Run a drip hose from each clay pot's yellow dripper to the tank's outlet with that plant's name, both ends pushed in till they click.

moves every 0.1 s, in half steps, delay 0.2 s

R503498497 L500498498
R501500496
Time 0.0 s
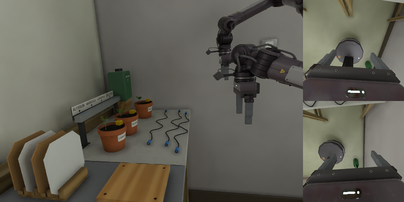C512 R603534520500600500520500598110e669433509 L578556411500600500520500598110e630534343

R499504496500496502500
R495514497501492504500 L503500497
R489526495502486507500e499528510
R484536492502480509500e500542515
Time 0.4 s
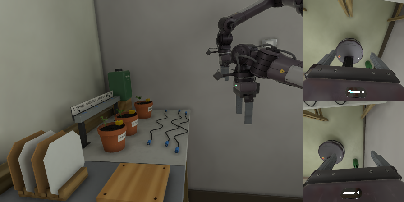C512 R602536520499600500517500599110e669434509 L578556411500600500520500598110e630534343

R478546488503476511500e500548515
R477556486505474514500e498556514
R474564481506472516500e503564513 L500498498
R469566476508470517500e507574512
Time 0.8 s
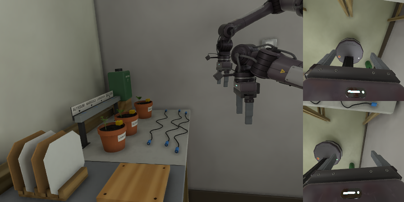C512 R597547518491600501499499600110e670444512 L578556411500600500520500598110e630534343

R468572471510468517500e504582509
R471574468512468518500
R474576464516470517500
R475574461519472515500
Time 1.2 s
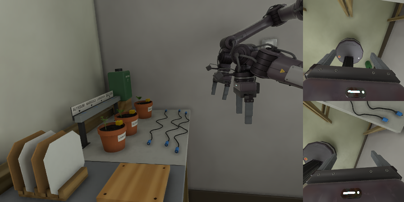C512 R590563513478597504476490597110e671460514 L578556411500600500520500598110e630534343

R480572456519474513500
R489570454520478509500e517592475
R498568450521482505500e522598464
R509566449523486500500e523596456
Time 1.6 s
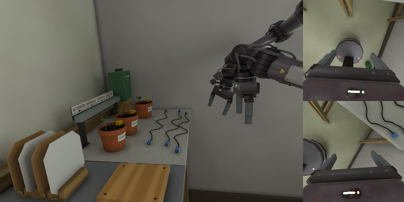C512 R585582503467593514458472586110e675482510 L578556411500600500520500598110e630534343

R517560449522488493500e522592448
R528556445520490487500e523586442
R538552441519492482500e522578438
R546548440516492479500e523570434
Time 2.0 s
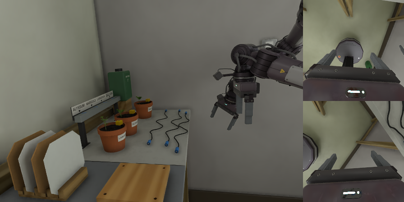C512 R589595491471592526449463577110e680502499 L578556411500600500520500598110e630534343

R551542439511492474500e522562431
R555534438507494471500e518554430
R556528436505496470500e517546434
R556522436501496471500e516540438
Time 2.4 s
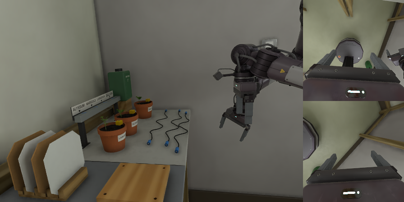C512 R601604478489594532438469572110e685516484 L578556411500600500520500598110e629534343

R553516439499494473500e513532441
R545510445496494474500e509526447
R541508451495496478500e508520454
R533504461496498483500e505514464
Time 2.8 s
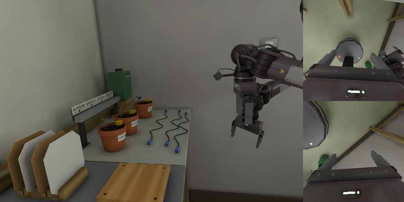C512 R611607466505595530431482570110e688523471 L578556411500600500520500598110e629534343

R524502469497498487500
R516500479498498491500
R509498490
hold
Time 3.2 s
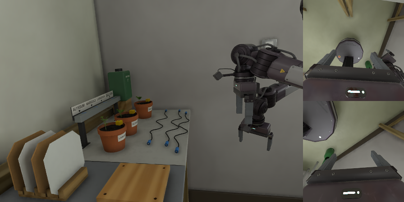C512 R616608459515595528428491569110e689525466 L578556411500600500520500598110e629534343

hold
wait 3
R501498496
hold
hold
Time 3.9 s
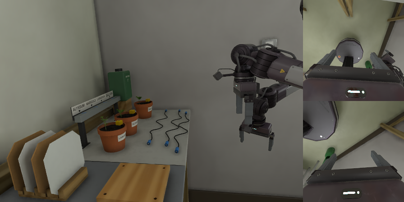C512 R616608459515595528428491569110e690525466 L578556411500600500520500598110e629534343

hold
R500494498 L502496499
R500484498e501488494 L502484499e500486500
R502470499e499472496 L500468498e500470500
R502458499500500500500e499462496 L501456496e500460502
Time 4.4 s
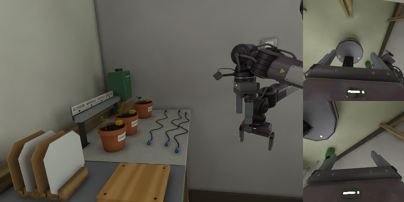C512 R616607459515595528428491569110e690524465 L578555411500600500520500598110e629533344

R500448498e503460495 L501448496e497458503
R503452497e501460494 L502454499e497458503
R502456499e499460498 L502458499e500458502
R500460500e498460500 L502460499e500458500
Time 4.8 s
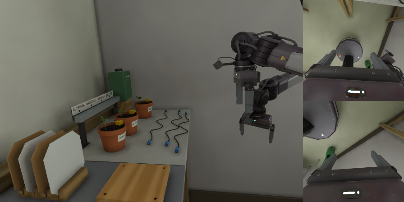C512 R616596459515595528428492569110e690515465 L578545411500600500520500598110e629524344

R500458498e499460498 L500458498e500458502
R500460498e499460498 L500460498e500460500
R500460498e498462500 L503460497e500460500
R502460499e498462500 L503460497e500460500
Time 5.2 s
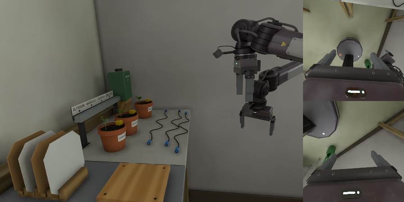C512 R616587459515595528428492569110e690506465 L578536411500600500520500598110e629515344

R500466498e496462499 L500466498e500460498
R500478498e494470500 L500480498e500468498
hold
hold
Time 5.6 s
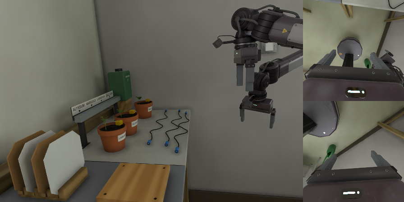C512 R616581459515595528428492569110e690498465 L578529411500600500520500598110e629507344

hold
hold
hold
hold
Le489500493
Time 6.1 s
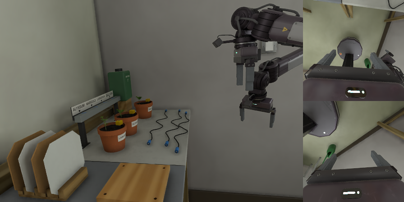C512 R616581459515595528428492569110e690498465 L578529411500600500520500598110e629506343

Le480498489
hold
hold
hold
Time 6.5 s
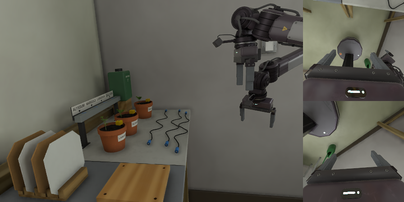C512 R616581459515595528428491569110e690498465 L578529411500600500520500598110e627506342

hold
B504498499
B510496496
B516493494
B522490492
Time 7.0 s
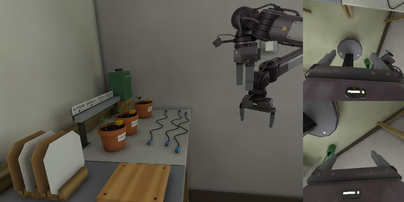C512 R616580460515595528428491569110e688498466 L577529412500600500520500598110e625506343

B529487490
B534485487
B538483486
B543481485
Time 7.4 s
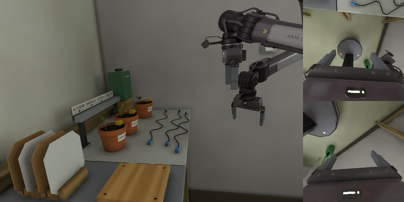C512 R607580470516595527430491571110e680498473 L567529423500600500523500597110e613506352

B547479483
B550477481
B552476480
B554475480
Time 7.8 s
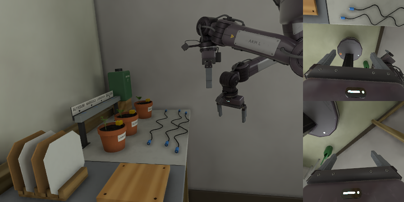C512 R593580486518595527434491575110e667498486 L551529441500600500528500596110e594506368

B555475480
B556475480
B556475480
B555475480
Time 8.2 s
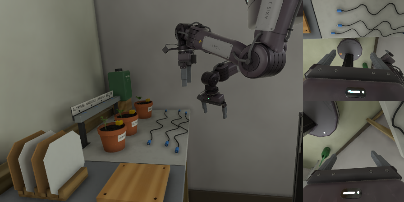C512 R579581507519595525439491579110e652498502 L534529465500600500534500594110e572506389

B553476480
B550477481
B547478483
B544480484
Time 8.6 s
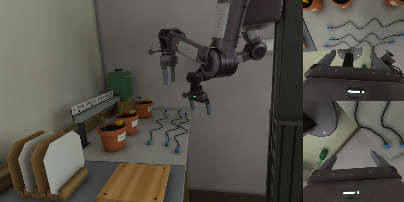C512 R565581527521595524444492582110e639498518 L518529488500600500540500592110e552506410

B540482485
B534485487
B529487489
B524490492
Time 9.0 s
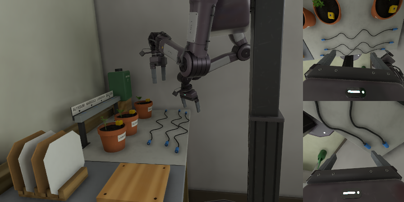C512 R556581545522595523448492585110e629498531 L506529508500600500545500590110e537506427

B518492494
B511495496
hold
hold
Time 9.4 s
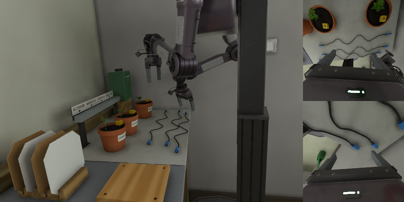C512 R552581551522595522450492586110e625498537 L502529515500600500546500589110e531506435

hold
hold
hold
hold
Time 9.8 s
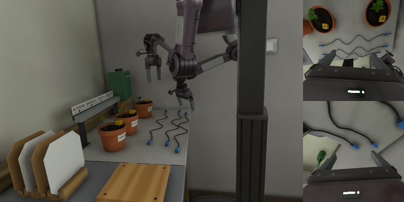C512 R553580550522595523450491586110e625498537 L503529514500600500546500589110e531506435

hold
hold
hold
hold
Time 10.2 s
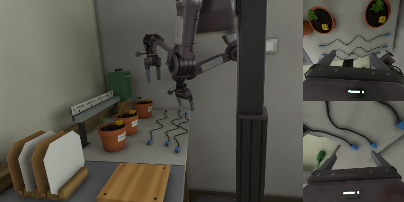C512 R552581551522595523450492586110e625498537 L503529515500600500546500589110e531506435

R493498502500498498492 L500516484505506503495
R485496511502494499478 L497536470509512506486
R480494513502490499500 L493556453509518506500
R477492517503488497465 L494568443509522506475
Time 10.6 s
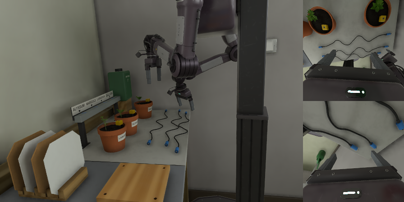C512 R551580552523595524448491585110e623498537 L503533512498600503550498587110e533507429

R475492518505488495500 L494574434504528507500
R475492518505486495476 L495574431500532506473
R475492518503486497500 L495568433497534505500
R476492521503486497488 L496558435493534504489
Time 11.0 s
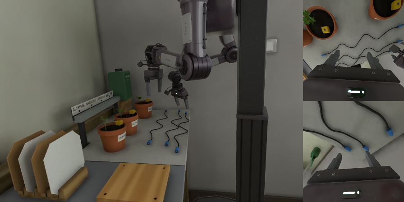C512 R545579556523593529439491579062e618500541 L501549498494600507567498574074e540508413

R477492519505486495500 L495546439491534504500
R477490519505486495487 L496538443491534504489
R475490518503486497500 L495528447491532504500
R475490516503486497488 L494520449491532504490
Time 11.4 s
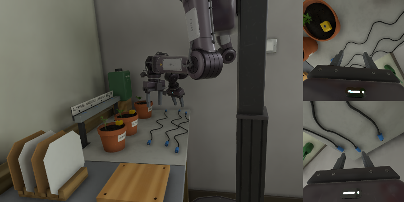C512 R540577561523591534431491572037e613500545 L500560485493600503584505554051e544506402

R477490517503486495500 L493516453491534504500
R477490517505488495500 L492514452489534503496
R475492516505488495500 L491514456489532503500
R475494518503486495500 L490518458489532503500
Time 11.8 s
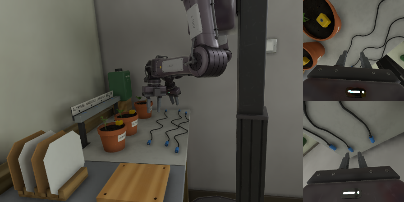C512 R534575565522589539424491564025e607501548 L498564475490599497595510530037e543504395

R477494519503486497500 L488520458487532503500
R477492517503486497500 L486520457485532502500
R478492515503486495500 L488520460485532502500
R478492515503486495500 L488518460485532502500
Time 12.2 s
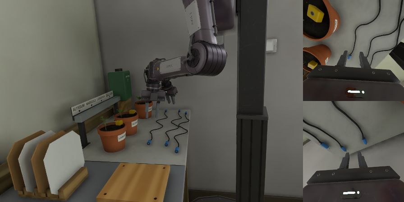C512 R529574569521588543417493555025e602500551 L495568466486599490599514504037e540502390

R480488515503486495500 L487514462485532502500
R480488515503488495500 L489510464485530500500
R480492515503488495500 L490504465485530500500
R484500513503486495500 L492500467484530500500
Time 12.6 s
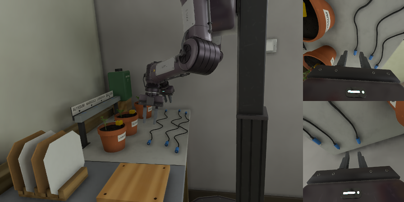C512 R523572573520585548411495546025e597500554 L492572457482597483597514479037e534500386

R489510510501488494500 L493502469482530499500
R490520508499490496500 L495508472480530499500
R493526504499492498500 L497518479478526498500
R498524501500494498500 L499526481477522500500
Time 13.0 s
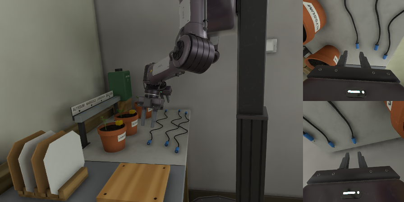C512 R520574576519584550407499538025e593499556 L491573451478594475589509455037e529498383

R500518500 L499528487480516499500
R502512499 L500524492486508498500
R502504499500500500500 L503514497492504500500
hold
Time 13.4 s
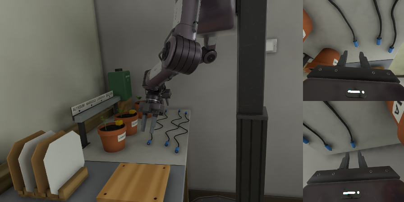C512 R520579576519584551406500535025e590498558 L490579448475590464583501444037e522499387

hold
hold
hold
R502520500 L502520500
R502542500 L501540502
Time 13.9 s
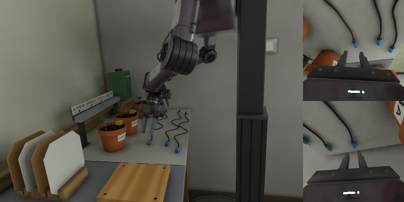C512 R520579576519584551406500535025e590498558 L490580448474589463582500443037e522499388

R502544500 L498542500
R500536500 L500536500
R500526498 L502526499
R502514499 L502516499
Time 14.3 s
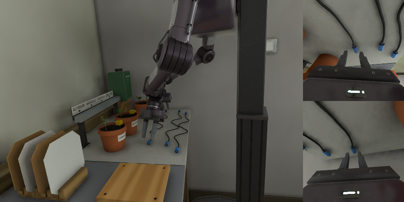C512 R520587576519584551406500535025e586498558 L490587448474589462582500443037e517499391

R504506499 L502508499
hold
hold
R502502500500498500475 L502502500500500500463
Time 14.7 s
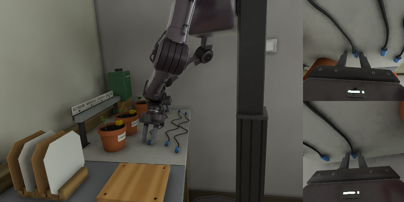C512 R520590576519584551406500535025e585497558 L490590448474589463582500443037e516499392

hold
hold
R502502500
hold
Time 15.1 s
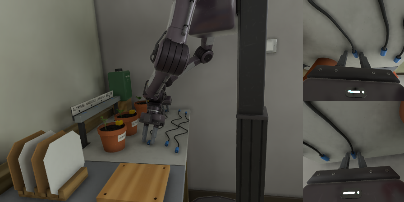C512 R520590576519584552406500534015e585497558 L490590448474589462582500443027e516499392

hold
hold
hold
R500492500500502502500 L498490501506498501500
R500478500499504506500 L497474503509496504500
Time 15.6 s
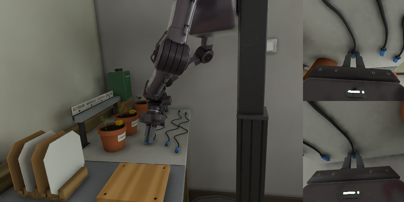C512 R520590576519584552406500534014e585497558 L490590448474589462582500443014e516499392

R499454498497508512500 L495450511514492510500
R496438493494512517500 L495430521519488513500
R490440489493514521500 L489422534525486515500
R486450488492516525500 L484422547527484515500
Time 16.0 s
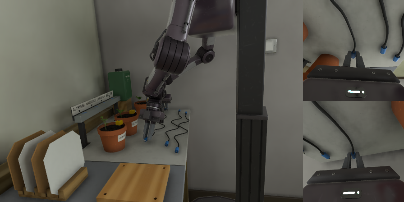C512 R519583576516586549408495539014e592498558 L489582451471591469585509447014e517497386

R481462487491518527500 L475426556527484515500
R479470486491518527500 L472430561527484515500
R477476484489516526500 L471434567528482513500
R479478484489516526500 L472438569530482514500
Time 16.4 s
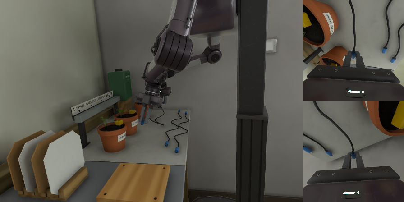C512 R515573573504591541416481551014e599499555 L484566461463592484588528462014e515495384

R479478484489518526500 L472442571530482512500
R480478482487518526500 L470446571528482511500
R480478482488516524500 L468450570529480509500
R479476484490516524500 L466454568529480509500
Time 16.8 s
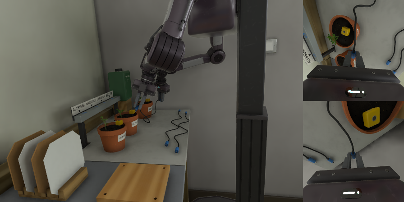C512 R510568570491594534429470563014e603501550 L477552477456590498589543482014e510496390

R477476484487516526500 L466458568529480507500
R480476482487516526500 L466462568530480505500
R482476483487518526500 L467466566530480505500
R481476485487518526500 L467472564530480505500
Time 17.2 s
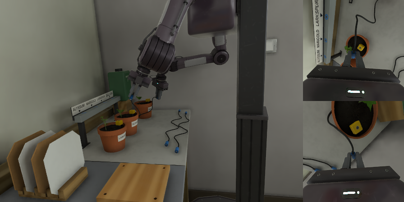C512 R505563566477594526443465575014e607502545 L470543493450586510587549506014e504497398

R483478485487516526500 L466478561530478505500
R483478485487516526500 L466482561528478505500
R483478485486516523500 L466486559528480503500
R485478488486516523500 L466490559530480504500
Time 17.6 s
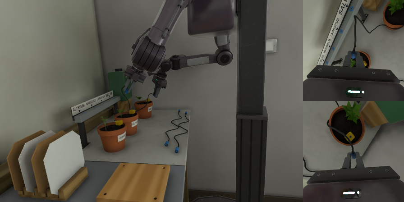C512 R501559563462590521461464585014e611503540 L462537507444581519582549531014e497494407

R485480486485516525500 L465494557530480504500
R485480486487518526500 L465496555530480504500
R489478487487516526500 L468498552530480505500
R489476487485516525500 L469496550530480505500
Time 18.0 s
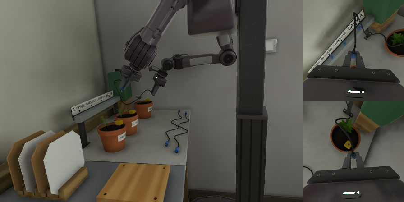C512 R497554561449584517479468592014e614503533 L453536520439574527574541554014e492492416

R490476489485516525500 L469496548530480504500
R490476489485516525500e508502461 L470498546530480504500
R492476490486516523500 L473498543530480505500
R492478492486516523500 L472496538529480507500
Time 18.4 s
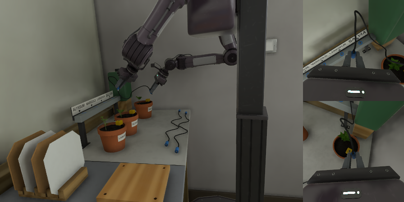C512 R495549559435575516496476597014e617503525 L446535532432566532562529573014e490490426

R490484491485516525500 L473502534527482507500
R489494493485516525500 L474510530528482505500
R489512493486516523500 L476526523528482505500e519500548
R486526497487514519500 L479536517525482506500e523500549
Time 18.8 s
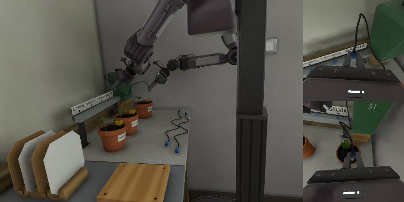C512 R492545557425564516512489599014e619503518 L439536541424555535549514586014e492490436

R488528497490508514500 L485532511519488505500
R492520498496504507500 L493524502512494503500
R499510498499502504500 L499512498
hold
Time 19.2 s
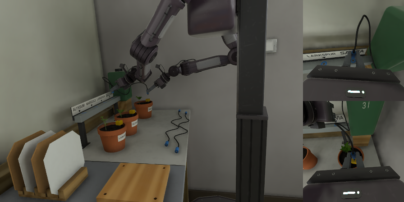C512 R489551557419555518521499598014e617503514 L435543545418546534539501592014e496490444

hold
hold
hold
hold
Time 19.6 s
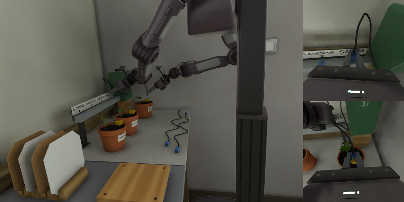C512 R489552557418554518521500598014e617503514 L435544545418546534539500592014e497490444

hold
R500498498 L501496496
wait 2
L503498497
hold
